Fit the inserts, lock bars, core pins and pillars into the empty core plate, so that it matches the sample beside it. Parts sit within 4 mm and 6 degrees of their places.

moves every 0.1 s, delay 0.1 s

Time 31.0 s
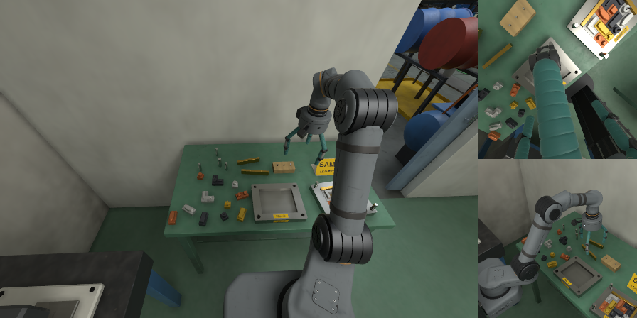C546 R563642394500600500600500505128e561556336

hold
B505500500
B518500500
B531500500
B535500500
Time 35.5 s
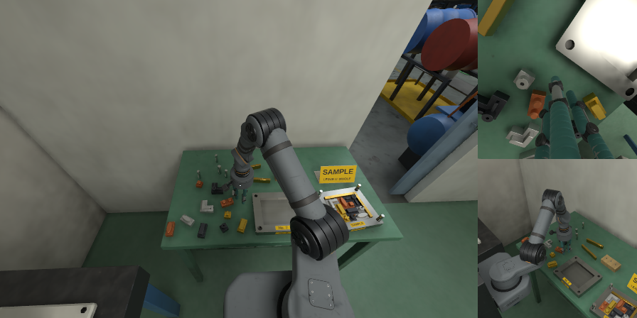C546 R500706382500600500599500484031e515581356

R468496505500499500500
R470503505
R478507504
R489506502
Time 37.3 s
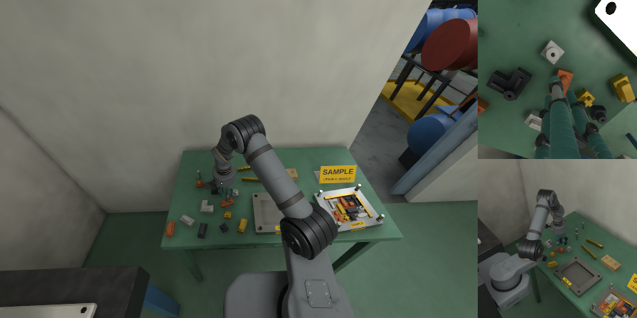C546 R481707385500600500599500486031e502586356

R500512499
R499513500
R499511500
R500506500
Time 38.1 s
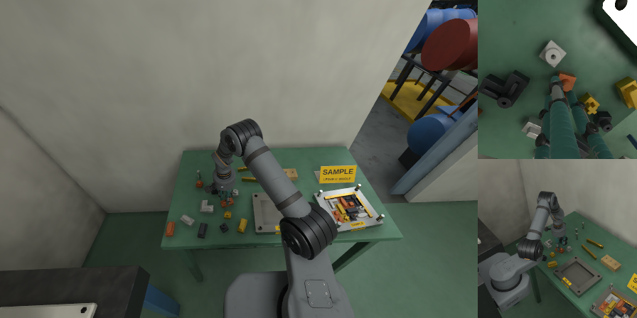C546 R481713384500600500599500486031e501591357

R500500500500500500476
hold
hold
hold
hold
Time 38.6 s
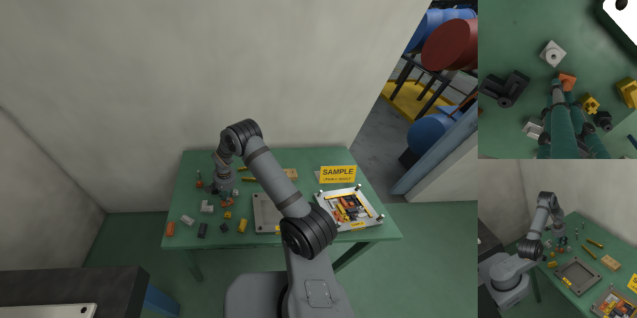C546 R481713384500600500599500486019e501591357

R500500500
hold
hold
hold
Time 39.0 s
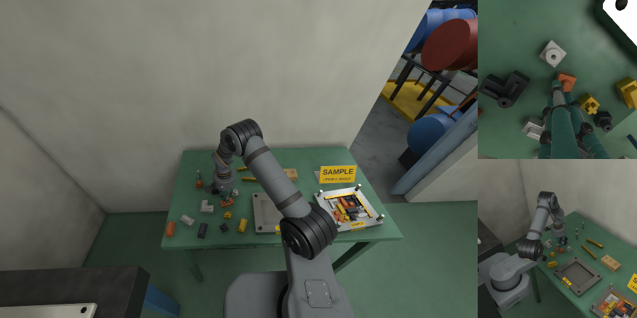C546 R481713384500600500599500486016e501591357

hold
R500495500
R500489500
R500479500
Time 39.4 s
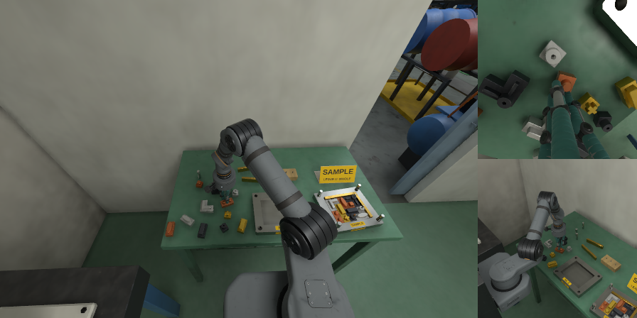C546 R481712384500600500599500486015e501590357

R503472498500497500500
R516473491500487500500
R531479484500477500500
R540484479499471500500
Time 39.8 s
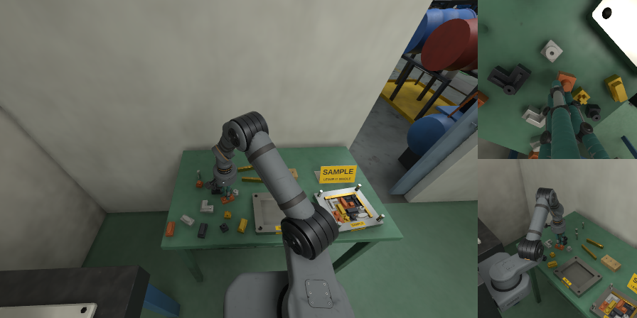C546 R484702383500600501600500495015e505581353

R542488478498470499500e532484489
R541491477499469499500e531485488
R541492477499468500500
R542492477499469499500
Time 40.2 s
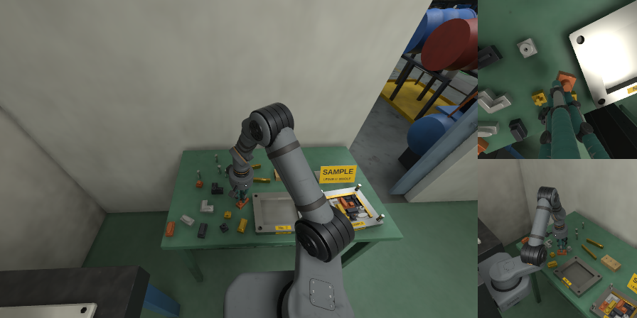C546 R502697373500600501592500540015e519572348

R542493477499469499500
R541497478499469499500
R537501480498472499500
R525508486498481499500
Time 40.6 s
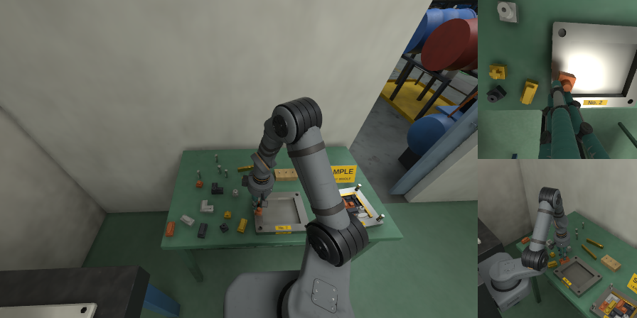C546 R520695364500600501562499578014e532566343

R514513492499489500500
R506514497500495499500
R501512499
R500508500500500500500
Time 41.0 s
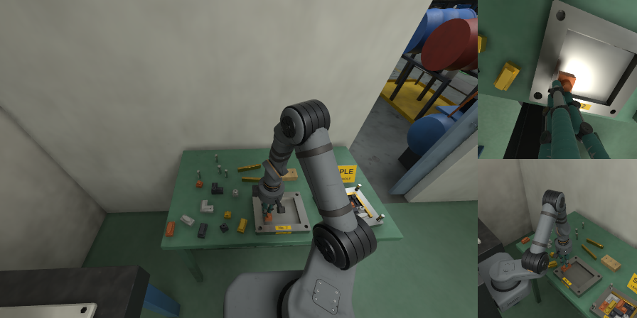C546 R528700360500600500545500589014e535569345

R500504500
R500501500
hold
hold
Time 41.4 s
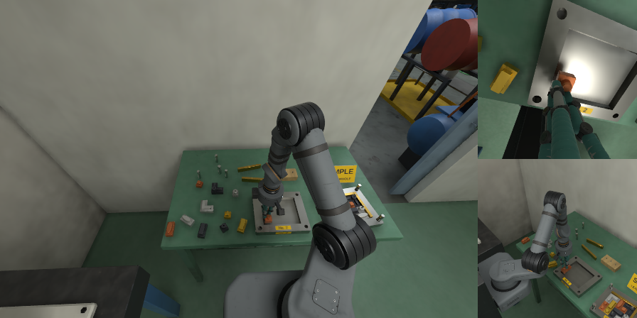C546 R528703360500600500545500589014e534572347

hold
R499501500
R499503500500501500500
R499506500
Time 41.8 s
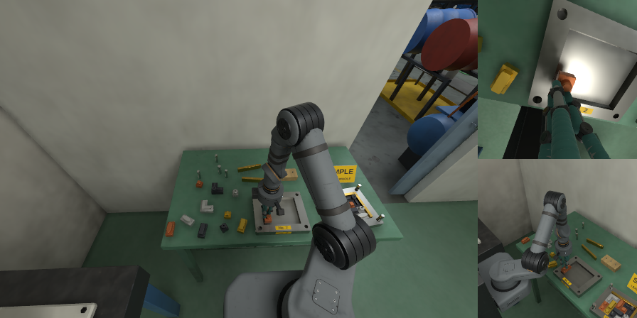C546 R528704360500600500545500589014e534572347

R499509500
R500511499
R500510500
R500506499
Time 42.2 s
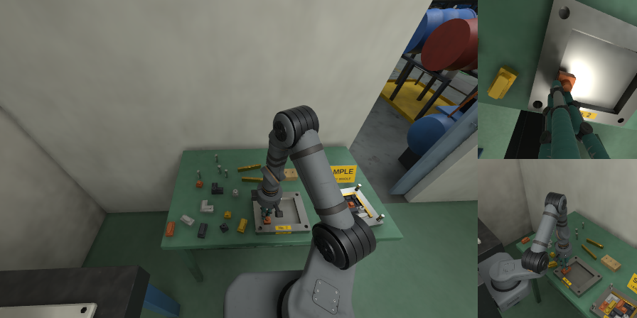C546 R527708360500600500546500589014e533576350

R499501498
R498499497
R498500498
R499500499
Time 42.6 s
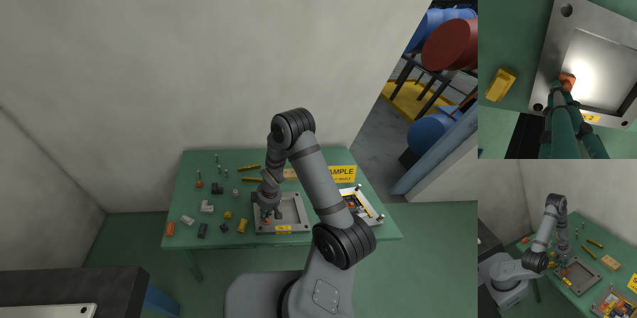C546 R527710359500600500546500589014e532578351

hold
hold
R499500500500500500510
R499500500500500500508
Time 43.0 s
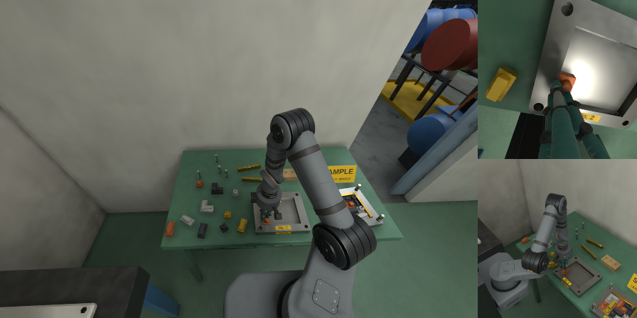C546 R527710359500600500546500589014e532578351

hold
R500501499
R500499499
R500495499e503496495
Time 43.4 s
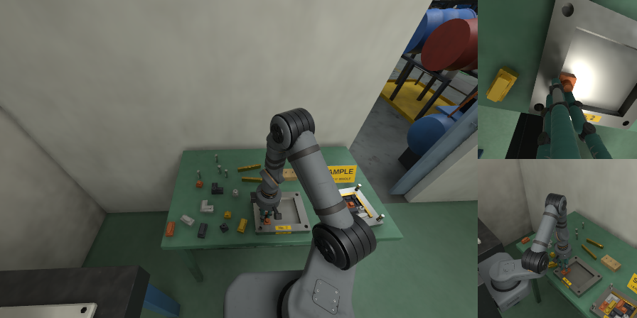C546 R527710359500600500546500589023e531578351

R500491499e506493492
R501488499e506489491
R500489500e505492492
R500495500
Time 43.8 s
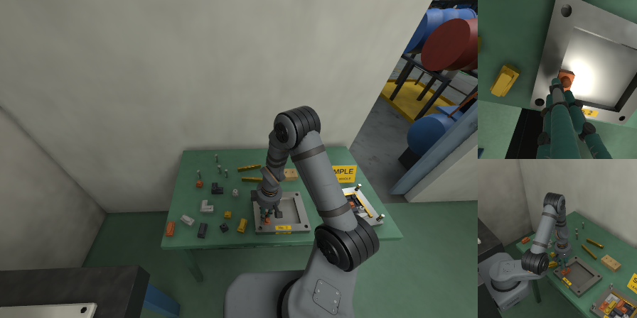C546 R527706359500600500546500589022e533575348

hold
hold
R498494501500500500513
R493488502
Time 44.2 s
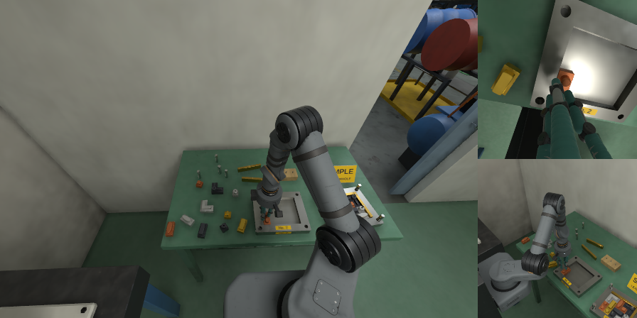C546 R527705359500600500546500589023e534574346

R480487503500501500500
R466488505500502500500
R456492507500503499500
R452498508499503499500
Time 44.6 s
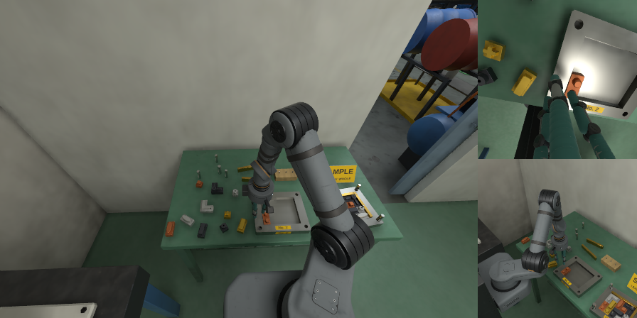C546 R516699361500600500548500588035e529570343

R450501508499503500500
R451502507500503501500
R453505507501502501500
R457509507501502500500
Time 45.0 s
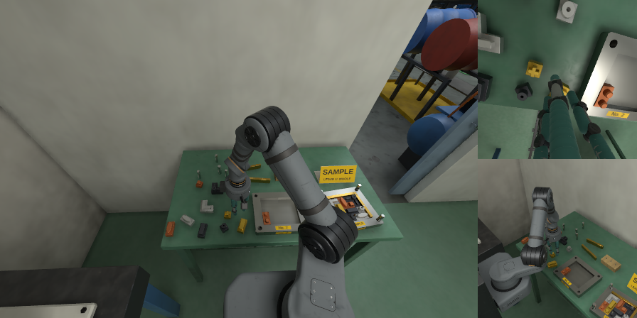C546 R494700364500600499552500585035e514573343

R473515504
R490518502
R499513501
R501506500
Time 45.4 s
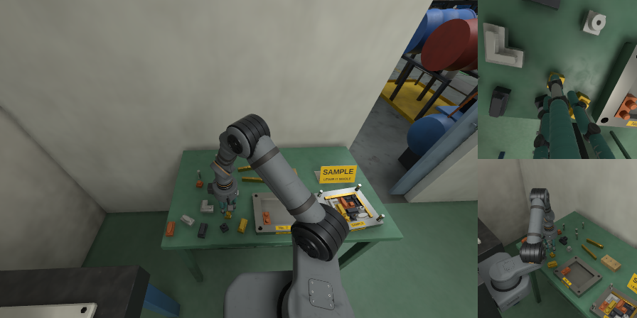C546 R484706365501600499553500585035e504580345

hold
hold
hold
hold
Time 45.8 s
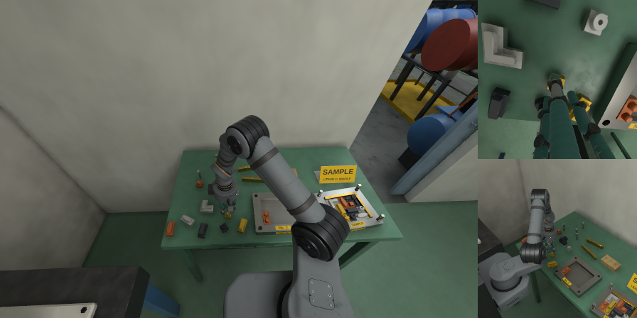C546 R484707365501600500553500585035e503581346

hold
R499507500500501501500
R498512500500502501500
R499512500
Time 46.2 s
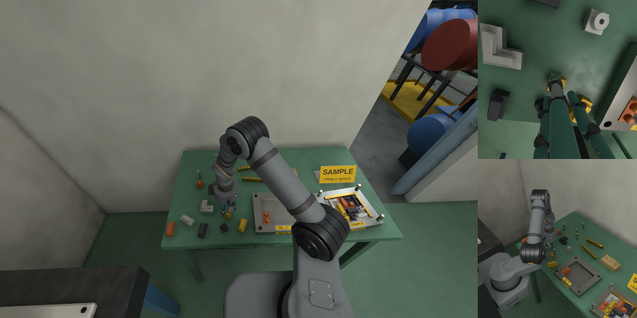C546 R484709365500600500554500584035e503582346

R499510500
R500506500
R500503500
hold
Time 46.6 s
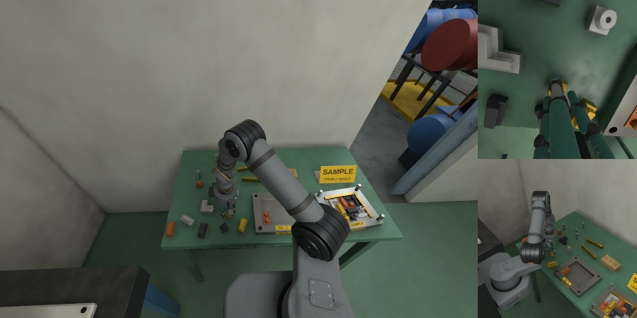C546 R484713365500600500555500584035e502585348

hold
hold
R500500500500500500474
hold
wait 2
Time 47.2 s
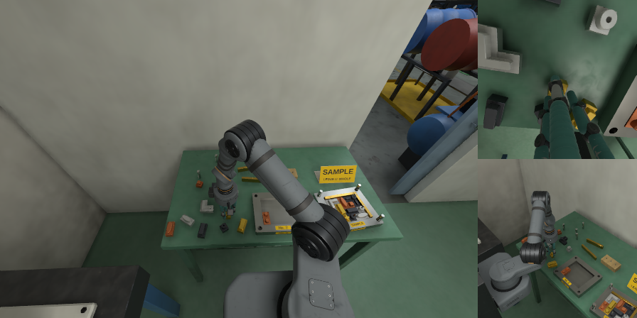C546 R483713365500600500555500584030e502585348

hold
hold
hold
hold
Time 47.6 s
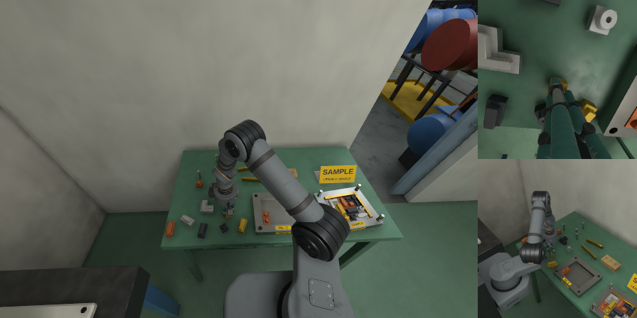C546 R483713365500600500555500584021e502585348

hold
hold
R500495500
R500489500
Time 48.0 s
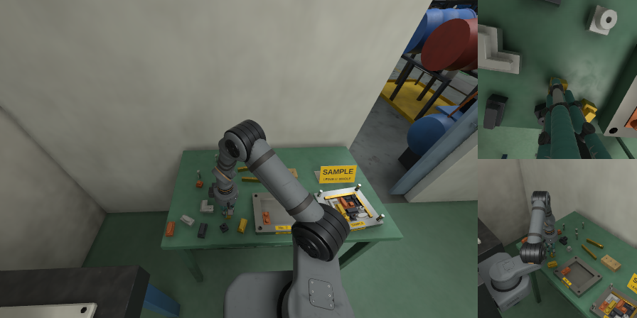C546 R483713365500600500555500584021e502585348

R500478499
R503468499
R518468497
R535473494499499499500
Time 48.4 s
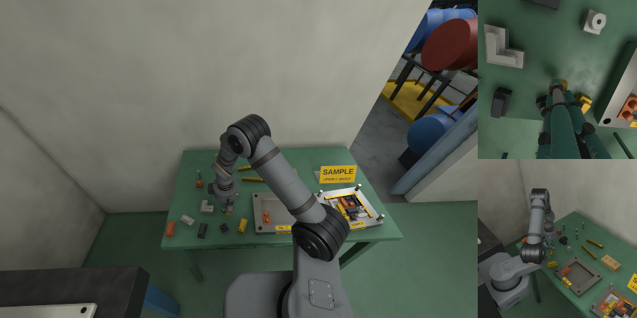C546 R484704365499600500555500584021e505578344

R546481492499498500500
R551488491
R553492491499499500500
R553492491499498499500
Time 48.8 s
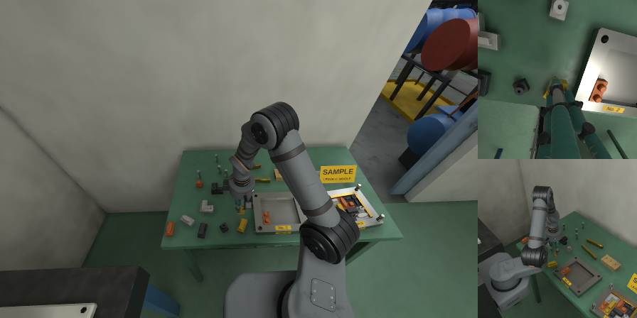C546 R503695362499600500553500585021e520568341

R553492491500498499500
R552493491
R550499491499499499500
R545506492499498499500
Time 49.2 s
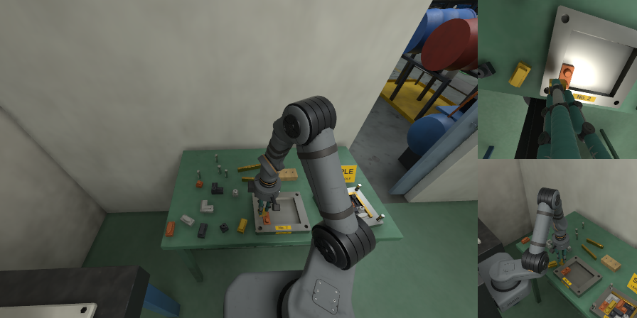C546 R526692358499600500551500586020e537563339

R527515496
R509521499
R499520500e495516511
R498515500
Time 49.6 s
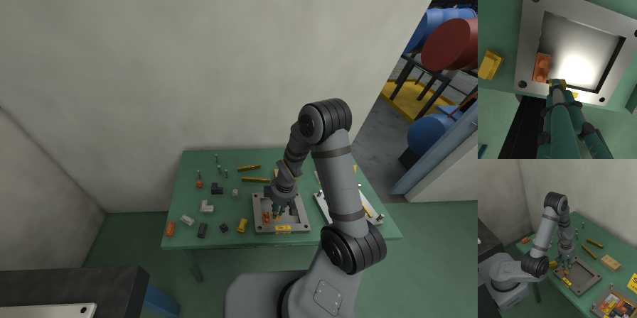C546 R539698356500600499549501587020e544567342

R500508500
R500504500
hold
hold
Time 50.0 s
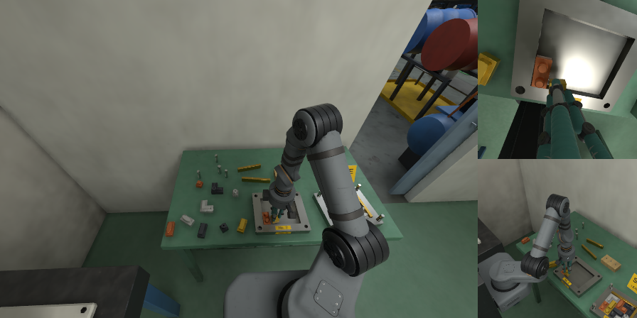C546 R538703356500600499549500587020e543571345

R500500500
hold
R500500500500502500500
R501501500501510501500
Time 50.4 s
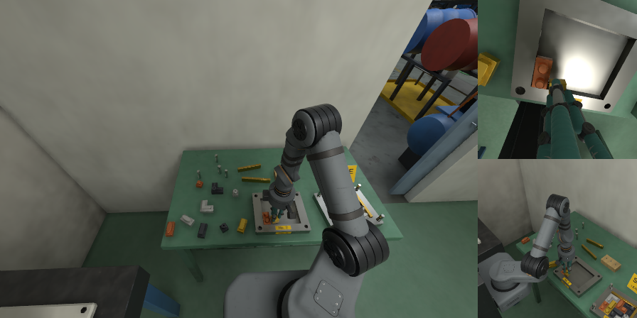C546 R538703356500600499549500587020e543571345

R501503500502517501500
R501506500501513501500
R500510500
R500511500
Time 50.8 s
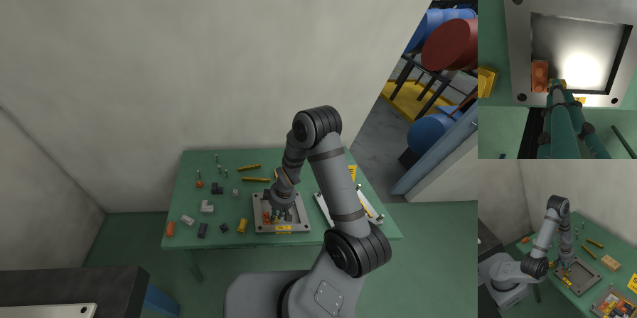C546 R539705356499600501564500577020e544573345

R500510500
R499506500
R498502499
R497500498
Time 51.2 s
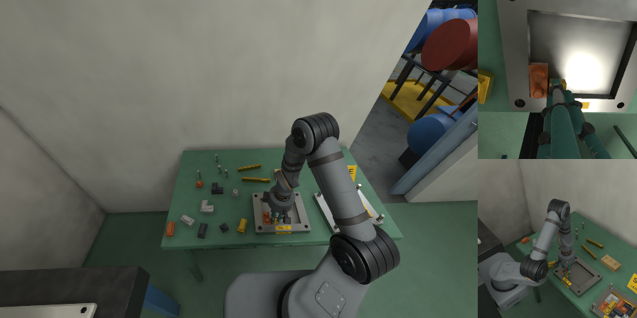C546 R539709356499600501564500577020e544577345

R497500498
hold
hold
hold
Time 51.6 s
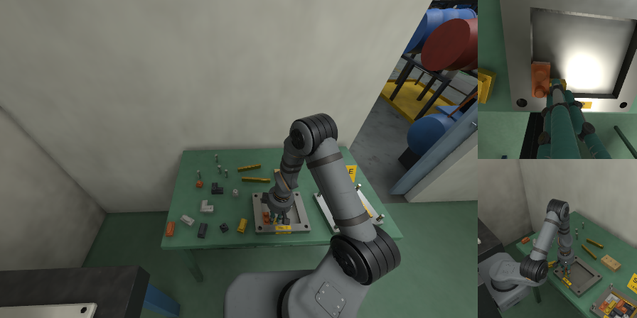C546 R538710356499600501564500577020e543578345

R500500500500500500510
R500500500500500500509
hold
hold
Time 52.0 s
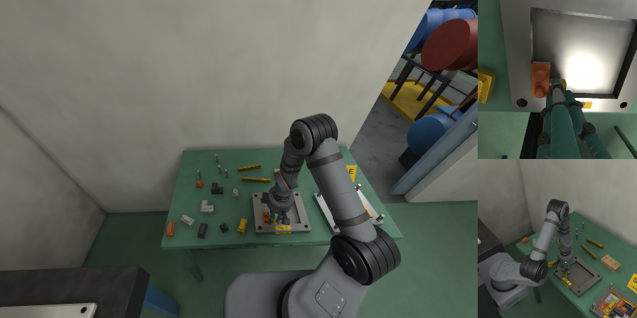C546 R538710356499600501564500577025e543578345

R500498500
R500495500
R500491500
R500488500
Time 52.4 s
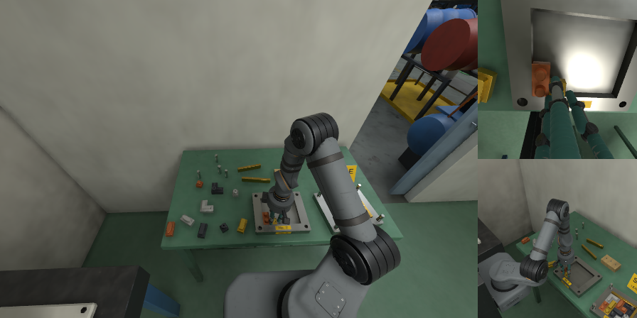C546 R538709356499600501564500577030e544577345

R500490500
hold
R500500499
hold
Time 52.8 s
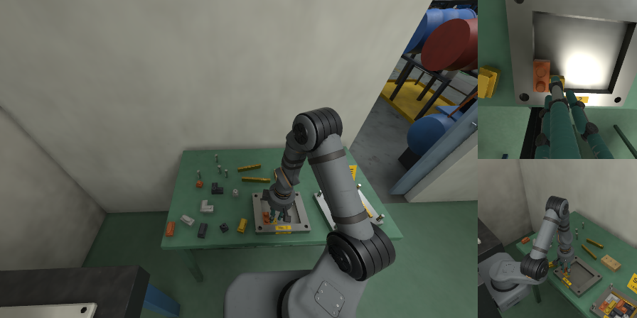C546 R538705356499600501564500577030e544573344

hold
R497494500500499500507
R492487499500498500500
R478486498500495500500e480486499
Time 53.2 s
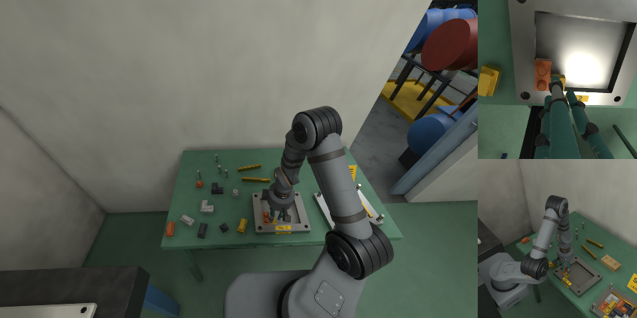C546 R536703356499600501563500577034e543572344

R464488496500491500500e469488497
R454494495500489499500e464496491
R450498494499488499500e463503490
R450499494499487499500e463504491
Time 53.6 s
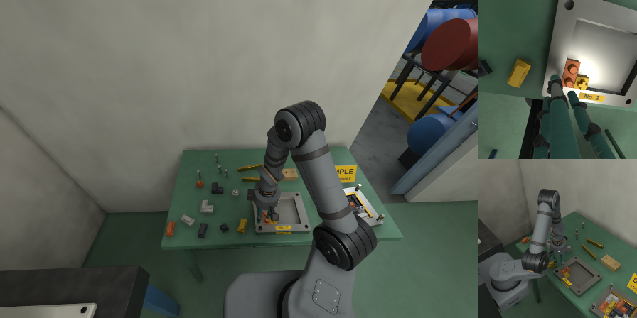C546 R520699353499600501552500585037e532568341

R448500495500487500500
R448501495500487500500
R449502495500487500500
R450504495500487501500
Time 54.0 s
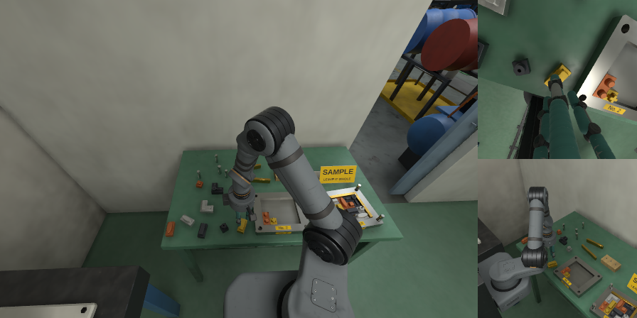C546 R497699351500600500534500594037e515570337

R455508495500489501500
R471514497500493501500
R487518499
R497513500500499501500
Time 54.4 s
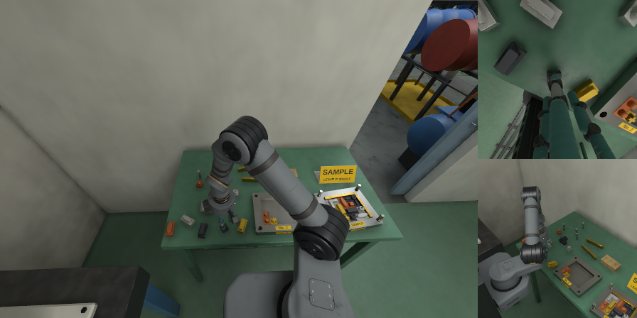C546 R481704349501600500520500598037e501575336

R500506500
hold
hold
hold
